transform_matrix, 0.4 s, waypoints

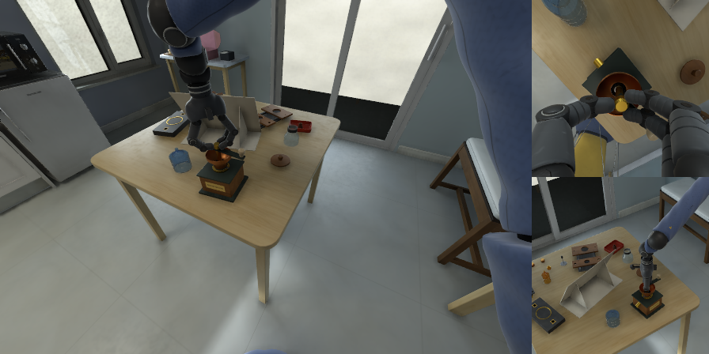R 698 145 180, 4 -6 -100, 41 -91 7, 12, tips 0 -19 158, 15 15 160, -15 15 160. Base. Camera 139 -3 554, 74 -2 -68, -3 -100 0
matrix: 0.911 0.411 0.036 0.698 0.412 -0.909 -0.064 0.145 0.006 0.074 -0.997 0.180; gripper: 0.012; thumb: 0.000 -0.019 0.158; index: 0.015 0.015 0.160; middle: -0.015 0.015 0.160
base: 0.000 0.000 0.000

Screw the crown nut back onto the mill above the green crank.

matrix: 0.906 -0.422 -0.031 0.699 -0.423 -0.904 -0.067 0.144 0.000 0.073 -0.997 0.181; gripper: 0.000; thumb: 0.000 -0.011 0.154; index: 0.015 0.008 0.156; middle: -0.015 0.008 0.156
